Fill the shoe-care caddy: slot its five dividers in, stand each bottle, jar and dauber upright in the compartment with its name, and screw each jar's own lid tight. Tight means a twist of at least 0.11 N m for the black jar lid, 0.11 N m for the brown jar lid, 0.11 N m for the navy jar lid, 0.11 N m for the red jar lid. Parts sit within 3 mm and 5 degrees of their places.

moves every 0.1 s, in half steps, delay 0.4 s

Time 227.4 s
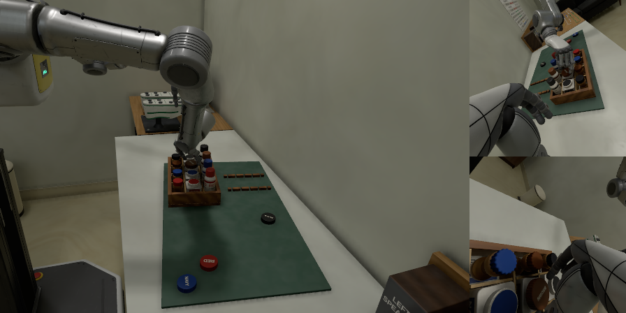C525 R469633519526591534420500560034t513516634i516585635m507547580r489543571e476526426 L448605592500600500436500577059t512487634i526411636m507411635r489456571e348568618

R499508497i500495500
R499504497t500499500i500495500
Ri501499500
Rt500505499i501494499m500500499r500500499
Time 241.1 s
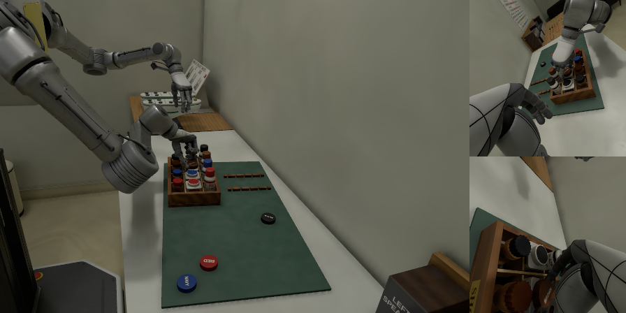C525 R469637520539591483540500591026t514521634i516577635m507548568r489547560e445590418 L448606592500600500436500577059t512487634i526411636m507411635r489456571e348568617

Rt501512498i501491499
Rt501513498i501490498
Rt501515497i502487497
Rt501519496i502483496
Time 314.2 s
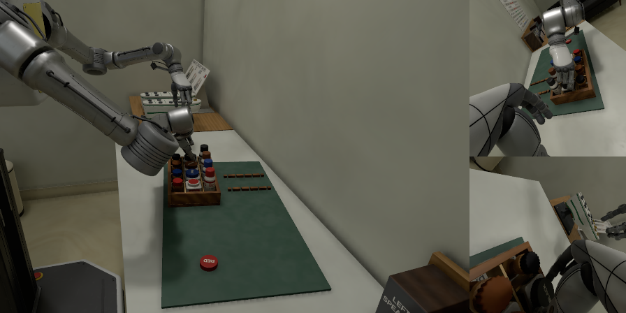C525 R466637536538591516462500592025t514521634i517577635m507547572r489544563e454581420 L448605592500600500436500577059t512487634i526411636m507411635r489456571e348568618

R498500499499534497500t503524495
R498500499499532497500t503524495i502479495
R498500499499530497500t503524495
R500500500500530500500t503524494
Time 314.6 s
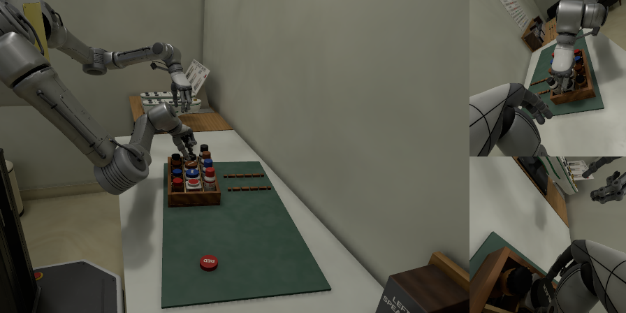C525 R466637537541591493518499598026t514521634i517577635m507548568r489546561e433600430 L448606593500600500436500577059t512487634i526411636m507411635r489456571e348568618

R500500500500530500500t503524494
R500500500498530499500t503524494
R501500498498520499500t503524495
Rt503524494
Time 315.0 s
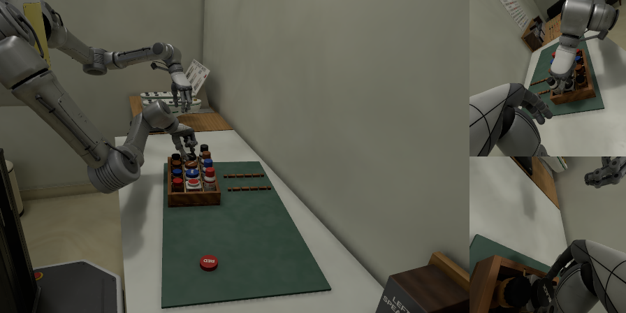C525 R466637537539591485536500593026t514521634i517577635m507548568r489547560e428602435 L448606593500600500436500577059t512487634i526411636m507411635r489456571e348568618

R501500496
hold
R501500496498500499500
R500498494498488499500
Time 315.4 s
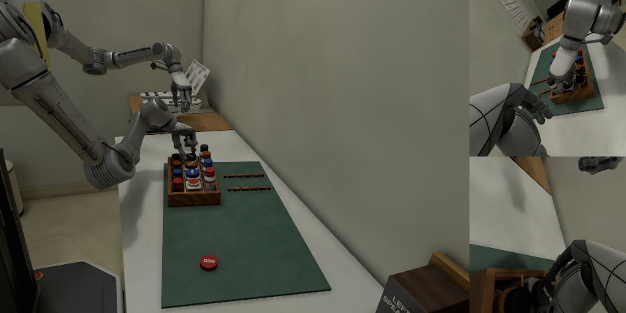C525 R466637538536591479552500585026t514521634i518577635m507548568r489547560e423604441 L448606593500600500436500577059t512487634i526411636m507411635r489456571e348568618

R500496494498474499500
R500496494500468500500e535486468
R498496495500470500500
R497498497500480500500
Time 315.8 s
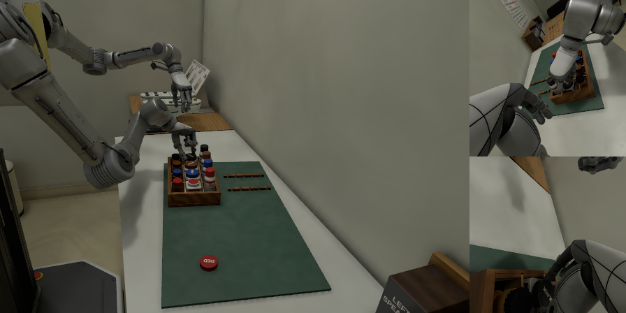C525 R465637538536591479551499586026t514521634i518577635m507548568r489547560e424604440 L448605593500600500436500577059t512487634i526411636m507411635r489456571e349568617

R496500499
Rt504519496i501481495
Rt503512498i500488497
Rt503510499i500491498
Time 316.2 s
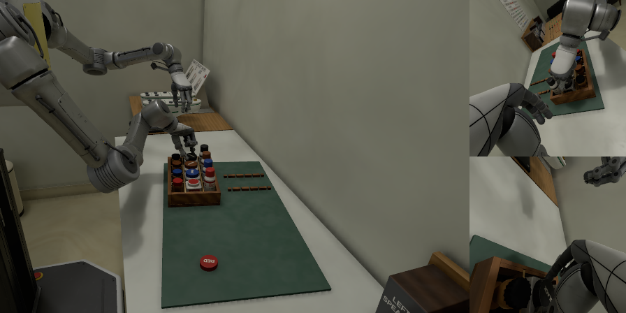C525 R466637537540590485535500594025t514522634i517578635m507548568r489547560e429602434 L448605592500600500436500577059t512487634i526411636m507411635r489456571e349568618

Rt503510499
Rt503510499
R499494497t504513498i502488498
Rt504515497i502486497
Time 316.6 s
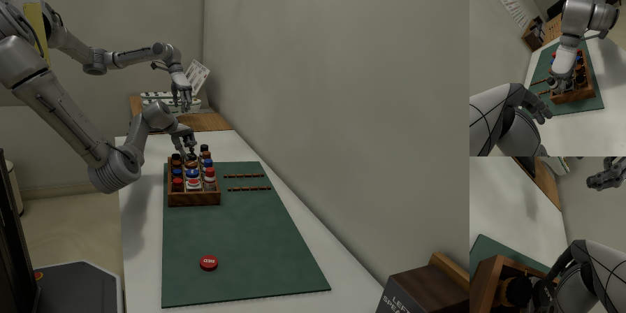C525 R465637537541590487531500595026t514521634i516578635m507548568r489547560e429602433 L448606593500600500436500577059t512487634i526411636m507411635r489456571e348568618

R499494497t504518496i502483496
R497496497500498500500t504520496i502481496
R497498497t504521495i503479495
R497502497t504522495i503478494
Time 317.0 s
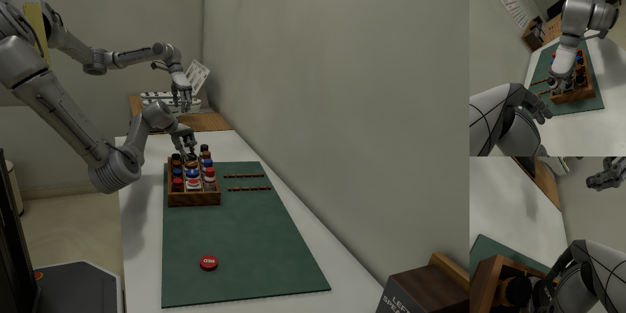C525 R465637537540590487531500595026t514521634i516578635m507548568r489547560e429601433 L448606593500600500436500577059t512487634i526411636m507411635r489456571e348568618

Rt504519496i503481496
Rt503511498i502488498
Rt503509498i502490498
Rt503509499i501490498
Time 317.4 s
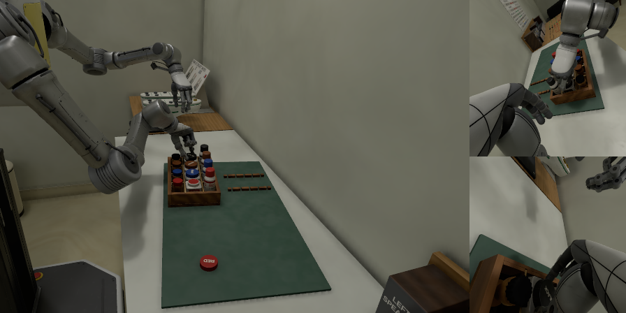C525 R465637537540591487530500595025t514522634i516578635m507548568r489547560e430601433 L448606593500600500436500577059t512487634i526411636m507411635r489456571e348568618

Rt502508499i500491499
Rt501503500i500497500
R499500497t500501500i500501500
Rt500500499
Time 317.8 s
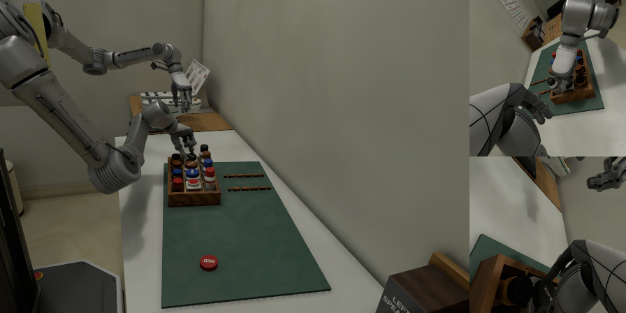C525 R465637537541591487530500595026t514521634i516578635m507548568r489547560e429601433 L448606593500600500436500577059t512487634i526411636m507411635r489456571e348568618

Rt500500499i500501500
Rt500499500i500501500
Rt500498500i501503500
R499496497t499494501i501507500m500499504r500499503
R499490497t498492500i500509500m500499506r500497506
R499472497t499491500i500510500m500500506r500497507
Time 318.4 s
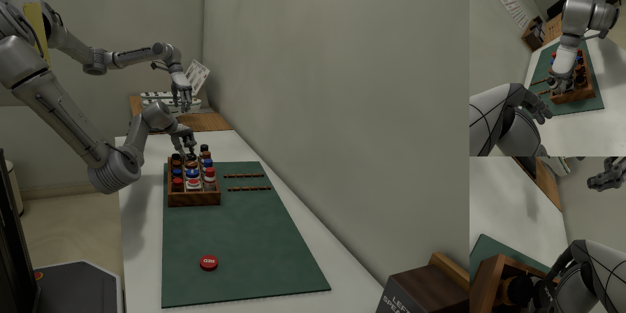C525 R465637537541591487530500595029t513519633i516580636m507548568r489547560e429602433 L448606593500600500436500577059t512487634i526411636m507411635r489456571e348568618

R500452494t499495500m500500507r500498507
R504430478i500503500m500500506
R510420455500502500500r500500503
R518430426m500500502
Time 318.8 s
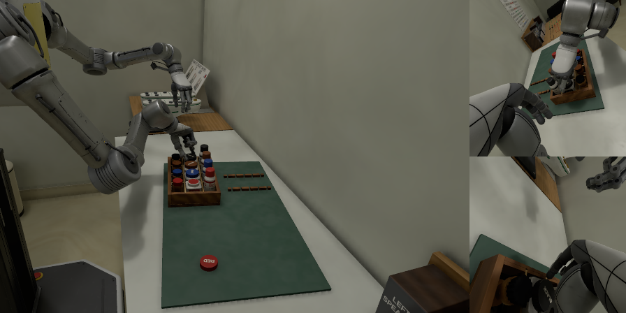C525 R465635537541591487530500595041t512511634i516590636m507548573r489544566e430601433 L448606593500600500436500577059t512487634i526411636m507411635r489456571e348568618

R522450402499504502500e521488423
R525470388499504502500e515488405
R527480382498506499500
R527490382498506499500
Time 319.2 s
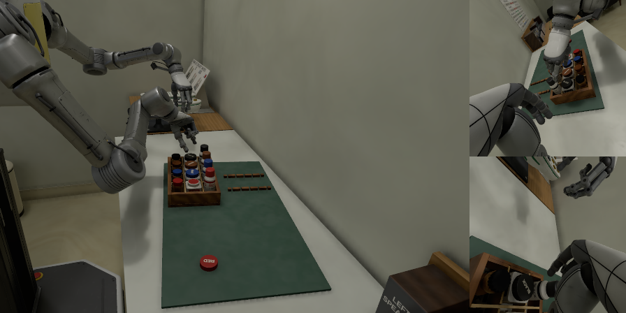C525 R467621529541590488531499595045t512509634i516593636m507547579r489543571e434599427 L448606593500600500436500577059t512487634i526411636m507411635r489456571e348568618

R527494382500506500500
R527498382499506502500
R527500382497506501500
R527500382498508499500
